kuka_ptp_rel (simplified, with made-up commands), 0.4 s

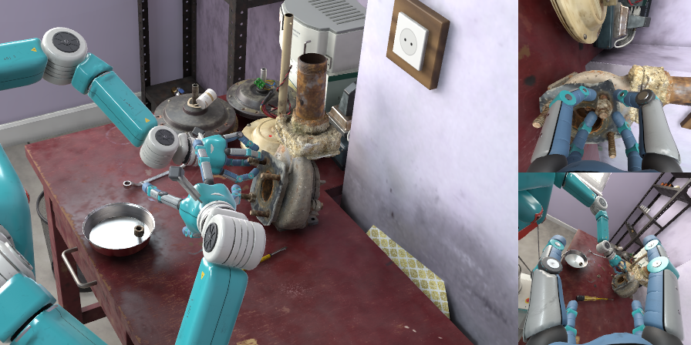R joints 32 54 22 117 -57 85 -102, 372 -269 377, 17 94 -29, 96 -23 -19, 126, tips 0 -73 123, 72 0 123, 0 72 123, -72 0 123. L joints 84 32 -95 85 1 -53 -23, 674 56 125, 93 -23 -29, 36 68 63, 36, tips 0 25 123, 25 0 123, 0 -25 123, -24 0 123. Torso joints 371. Camera -99 -1242 1227, 41 68 -60, 87 -49 5

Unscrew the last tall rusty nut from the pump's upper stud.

R: PTP_REL {A1 -0.03, A2 -0.04, A3 -0.05, A4 0.00, A5 -0.05, A6 -0.01, A7 -0.03}
L: PTP_REL {A1 12.30, A2 -3.73, A3 -18.68, A4 -0.24, A5 2.29, A6 0.67, A7 -29.38}
L: GRIP(27.7)
L: SET_thumb({thumb_x 0.0, thumb_y -4.1, thumb_z 0.0})
L: SET_index({index_x -5.1, index_y 0.0, index_z 0.1})
L: SET_middle({middle_x 0.0, middle_y 4.7, middle_z -0.4})
L: SET_ring({ring_x 5.1, ring_y 0.0, ring_z 0.0})
